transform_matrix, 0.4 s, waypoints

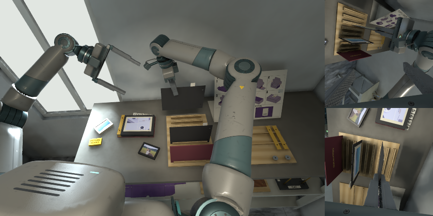R 668 -251 300, -7 -22 -97, 100 -7 -6, 4. L 608 -51 468, -26 -80 -53, 34 -59 73, 126. Base. Camera 19 -142 907, 67 -3 -74, -12 -99 -6
right matrix: 0.059 0.996 -0.072 0.668 0.973 -0.074 -0.218 -0.251 -0.222 -0.057 -0.973 0.300; gripper: 0.004
left matrix: 0.905 0.336 -0.261 0.608 -0.011 -0.594 -0.804 -0.051 -0.425 0.731 -0.534 0.468; gripper: 0.126
base: 0.000 0.000 0.000

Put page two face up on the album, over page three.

right matrix: -0.415 0.908 0.052 0.628 0.908 0.411 0.075 -0.202 0.047 0.079 -0.996 0.395; gripper: 0.000
left matrix: 0.905 0.336 -0.259 0.609 -0.010 -0.594 -0.805 -0.051 -0.425 0.731 -0.534 0.468
